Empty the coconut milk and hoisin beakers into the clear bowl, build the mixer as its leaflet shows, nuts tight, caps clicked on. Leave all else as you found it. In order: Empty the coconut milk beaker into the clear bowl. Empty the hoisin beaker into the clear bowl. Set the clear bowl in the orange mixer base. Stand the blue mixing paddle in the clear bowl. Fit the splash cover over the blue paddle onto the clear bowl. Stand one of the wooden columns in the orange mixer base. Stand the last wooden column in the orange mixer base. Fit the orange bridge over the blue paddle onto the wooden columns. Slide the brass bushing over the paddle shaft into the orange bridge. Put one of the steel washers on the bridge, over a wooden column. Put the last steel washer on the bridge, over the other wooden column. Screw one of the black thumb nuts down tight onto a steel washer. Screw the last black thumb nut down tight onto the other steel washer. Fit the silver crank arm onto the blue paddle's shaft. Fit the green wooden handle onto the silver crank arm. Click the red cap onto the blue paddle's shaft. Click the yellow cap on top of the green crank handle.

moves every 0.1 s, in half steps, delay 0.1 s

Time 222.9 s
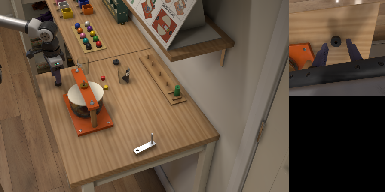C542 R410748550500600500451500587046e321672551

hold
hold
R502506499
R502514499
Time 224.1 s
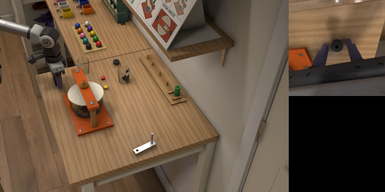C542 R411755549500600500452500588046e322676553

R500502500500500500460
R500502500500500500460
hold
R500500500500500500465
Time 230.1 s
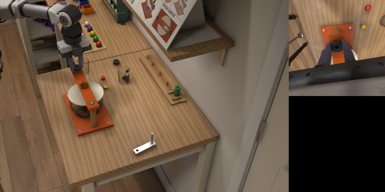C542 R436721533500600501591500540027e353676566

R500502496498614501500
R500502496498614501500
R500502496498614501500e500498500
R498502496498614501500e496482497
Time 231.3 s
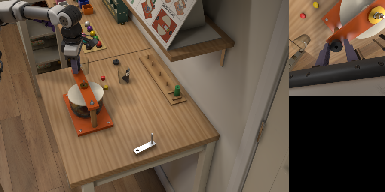C542 R436722533500600500492500400035e354680566

hold
hold
hold
hold
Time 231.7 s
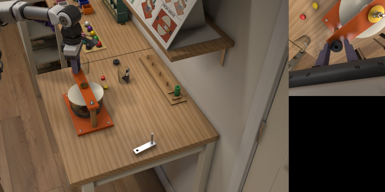C542 R436722533500600500491500400035e354680566

R500500500500470500500
R500500500500438500500
R500500500500414500500
R500498500500400500500
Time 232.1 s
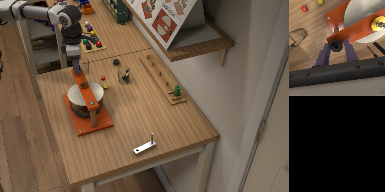C542 R436722533501600500520500402035e353679566

R500500500500390500500
R500500500500388500500
R500500500500390500500
R500498500500390500500
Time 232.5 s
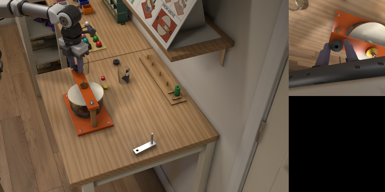C542 R436722533500600500584500446035e352673565

R500500500500388500500
R500500500500388500500
R500498500499390498500
R501498502499390498500
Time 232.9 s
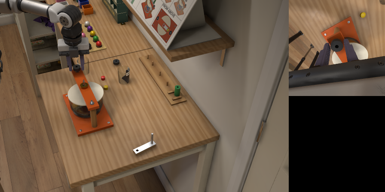C542 R436721533500600500597500523035e352666564

R500500500500390500500
R500500500500390500500
R500500500500390500500
R500500500499388498500
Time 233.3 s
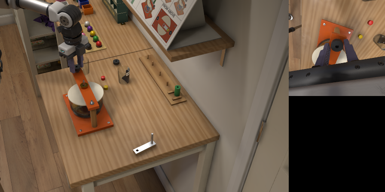C542 R436721533500600500551500586035e351659562

R500500500499388498500e497470488
R500498500500390500500e499496498
R501500502500390500500
R501500502500390500500e500510504
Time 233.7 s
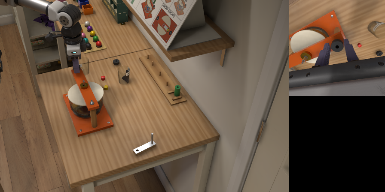C542 R436721533500600500473500596035e350653560

R500500500500390500500e499506503
R500500500500390500500e499496498
R500500500500388500500e500500500
R500498500500388500500e500498500
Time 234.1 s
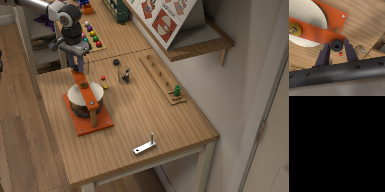C542 R436721533500600500412500547035e350653560

R500500500500390500500e502510504
R500500500500390500500e500502500
R500500500500396500500
R500500500500406500483
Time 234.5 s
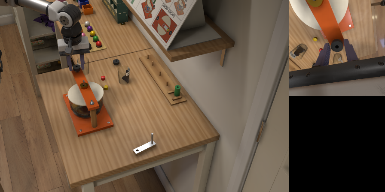C542 R436721533500600500405500469035e350654561

R500500500500434500500
R500500500500466500500
R500500500500512500500
R500500500500554500500e499528512
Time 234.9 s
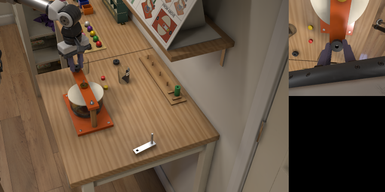C542 R436721533500600500424500435027e350649559

R500500500500586500500
R500500500500604500500
R500500500500610500500
R500500500500612500500
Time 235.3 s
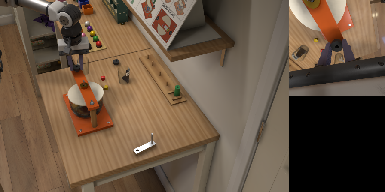C542 R436721533500600500400500494027e350655561

R500500500500612500500
R500500500500612500500
R500500500500612500500e507542510
R500500500500612500500
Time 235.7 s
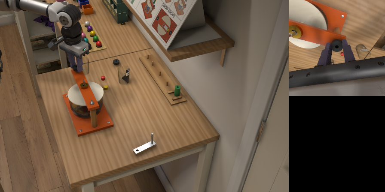C542 R436721533500600500427500568027e351663563

R500500500500612500500
R500500500500612500500
R500500500500612500500
R500500500500612500500
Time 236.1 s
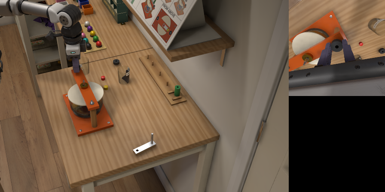C542 R436721533500600500500500600027e352670565

R500500500500612500500
R500500500500612500500
R500500500500612500500e497490499
R500500500500612500500
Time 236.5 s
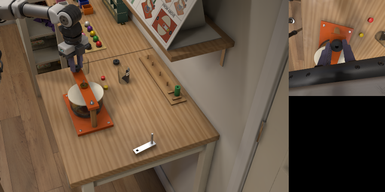C542 R436721533500600500573500569027e353676566

R500502500500612500500
R500500500500612500500e500500500
R499500498500612500500e495484498
R499502498500612500500
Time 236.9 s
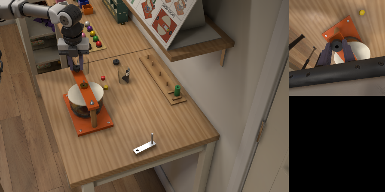C542 R436721533500600500600500494027e353675566

R499502498500612500500
R500500500500612500500e496496500
R499502498498612501500e493486499
R499502498500610500500
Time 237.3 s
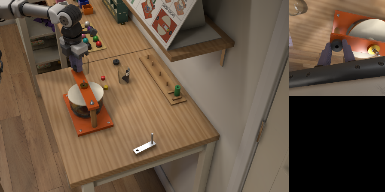C542 R436721533500600500564500423027e353675566

R499502498500604500500
R499502498498594501510
R499502498498568501508
R499502498500540500500
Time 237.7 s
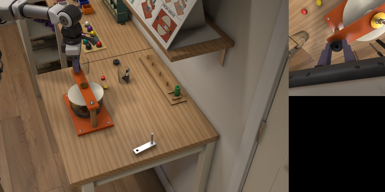C542 R436721533500600500499500400027e353677566

R499502498500518500500
R500500500
hold
hold
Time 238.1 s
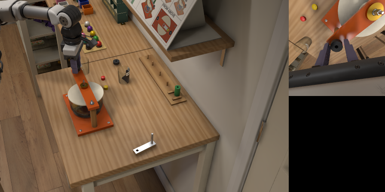C542 R436722533500600500486500401035e353679566

hold
hold
R500500500500470500500
R500500500500438500500
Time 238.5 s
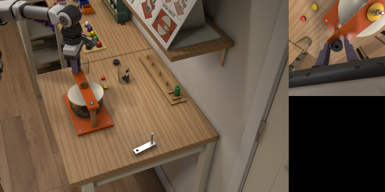C542 R436721533500600500488500401035e354679566

R500500500500412500500
R498500501500398500500
R500500500500390500500
R500500500500388500500
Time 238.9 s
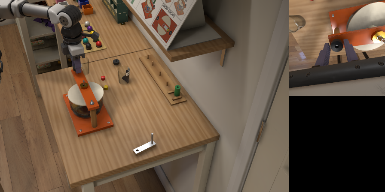C542 R436722533500600500552500415035e353675566

R500500500500388500500
R500500500499388498500
R500500500499388498500
R500500500500388500500
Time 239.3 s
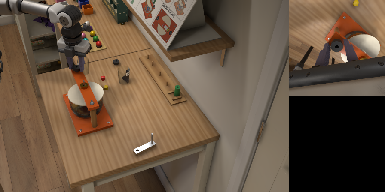C542 R436722533500600500598500479035e352668564

R500500500500388500500
R500500500500388500500
R500498500500388500500
R500498500499388498500
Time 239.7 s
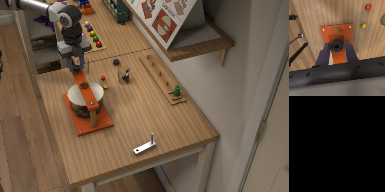C542 R436722533500600500582500557035e351661563

R500500500499388498500
R500500500500388500500
R500500500500388500500e501492497
R500500500500388500500e500500500
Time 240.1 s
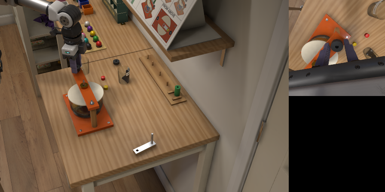C542 R436721533500600500514500599035e350653560

R500500500500388500500e502510504
R501500502500388500500e501506502
R502500499500390500500
R500500500500390500500e500500500
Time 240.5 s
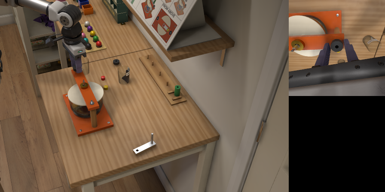C542 R436722533500600500438500578035e350654561

R500500500500388500500e496502502
R500500500500388500500e499508503
R500500500500388500500e501504502
R500500500500390500500
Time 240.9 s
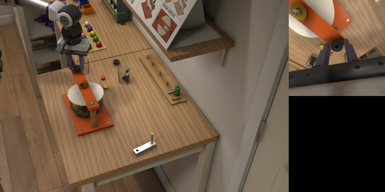C542 R436722533500600500400500509035e350654560

R500500500500394500500e500500500
R500500500500406500483e501508502
R500500500500434500500
R500500500500466500500
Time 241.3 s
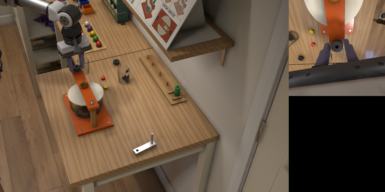C542 R436722533500600500419500441035e350654561

R499500498500512500500
R500500500500554500500e502524508
R500500500500586500500
R500500500500602500500
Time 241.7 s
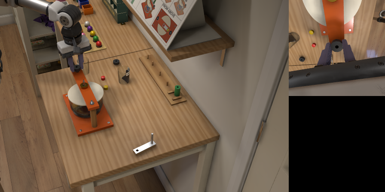C542 R436722533500600500410500456027e350655561

R500500500500610500500
R500500500500612500500
R500500500500612500500
R500500500500612500500
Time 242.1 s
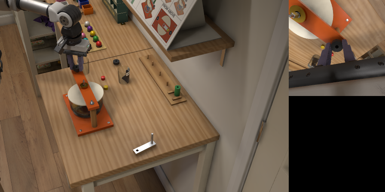C542 R436722533500600500406500534027e351662563

R500502500500612500500e504538509
R500502500500612500500
R500502500500612500500
R500502500500612500500
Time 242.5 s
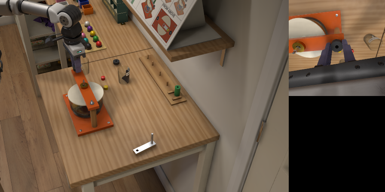C542 R436722533500600500460500592027e352669565

R500502500500612500500
R500502500500612500500
R500502500500612500500e501512502
R500502500500612500500e497494499
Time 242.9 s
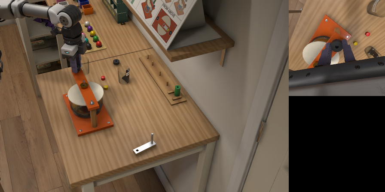C542 R436722533500600500539500592027e353675566

R500502500500612500500
R500502500500612500500
R500502500500612500500e497494499
R499502498500612500500e495486498
